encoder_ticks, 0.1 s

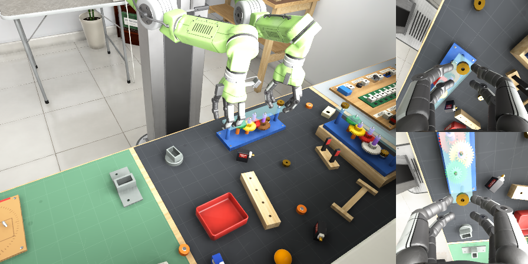R joints -20 -36 88 46 40 -123 68, 422 -85 104, -1 -5 -100, 100 -10 0, 32, tips 19 -24 147, 18 24 146, -18 24 147, -18 -24 147. L joints -10 -24 56 77 54 -137 -82, 435 128 101, 2 -4 -100, 82 58 0, 32, tips 19 24 147, 18 -24 147, -18 -23 146, -18 24 146. Torso joints 726. Base. Camera 952 -526 688, -61 39 -69, 50 87 6
1818,1643,3046,2567,2500,651,2822,32,19,-24,147,18,24,146,-18,24,147,-18,-24,147,1937,1777,2686,2926,2665,485,1113,32,19,24,147,18,-24,147,-18,-23,146,-18,24,146,726,0,0,2048

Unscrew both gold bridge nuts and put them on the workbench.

1816,1620,3104,2505,2499,672,3144,31,19,-24,147,18,24,146,-18,24,147,-18,-24,147,1934,1790,2652,2957,2710,436,826,32,19,24,147,18,-24,147,-18,-23,146,-18,23,147,726,0,0,2048
